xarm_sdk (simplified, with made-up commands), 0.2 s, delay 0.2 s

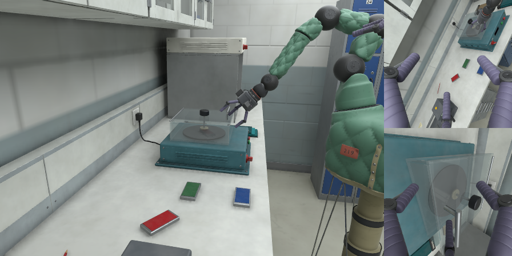R 400 -506 226, 56 -45 -70, 76 -5 64, 102. L 468 49 627, 21 -91 -36, -95 -9 -31, 102. Camera 1222 467 585, -51 -80 -31, -84 54 1
right.set_servo_cartesian([400.1, -505.6, 226.2, 137.3, 18.4, 69.6])
right.set_gripper_position(850)
left.set_servo_cartesian([468.1, 48.9, 626.9, -139.1, -62.0, -121.7])
left.set_gripper_position(850)

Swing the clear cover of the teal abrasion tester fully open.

right.set_servo_cartesian([415.2, -520.8, 257.7, 137.1, 19.4, 68.5])
left.set_servo_cartesian([466.8, 50.0, 627.5, -139.0, -61.9, -121.8])
